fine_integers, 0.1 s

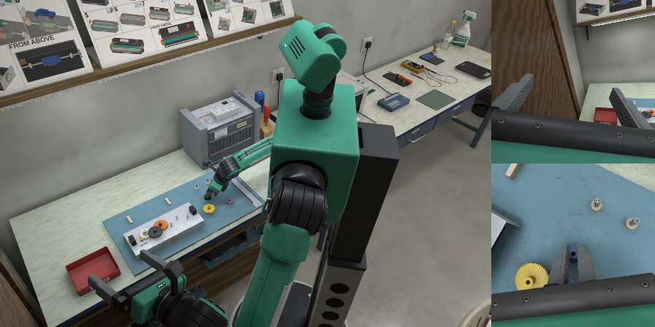R 442 -308 39, 50 -4 -87, -9 -100 0, 12. L 397 465 623, 89 -45 -7, -44 -82 -38, 110. Base. Camera 101 849 1278, 11 -74 -66, -99 -17 2
44183,-30848,3918,30118,-1328,8014,1236,39749,46497,62323,20591,-9336,21037,11000,0,0,0

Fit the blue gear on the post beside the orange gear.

44170,-30704,5469,30128,-1332,8028,40,39748,46475,62329,20584,-9341,21049,11000,-3,-2,-2
